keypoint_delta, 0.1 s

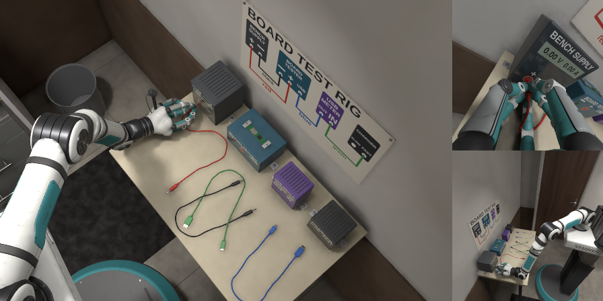R -124 1329 705, 82 27 50, 42 30 -86, 7, tips 0 -13 146, 14 -5 146, 7 8 146, -6 8 145, -10 -3 145. Base. Camera 1369, -1 92 39, 100 1 0

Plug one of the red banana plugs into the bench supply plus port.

R504500503502501494497497506t500510494i484505491m491489491r508489492l513504492 B500500500
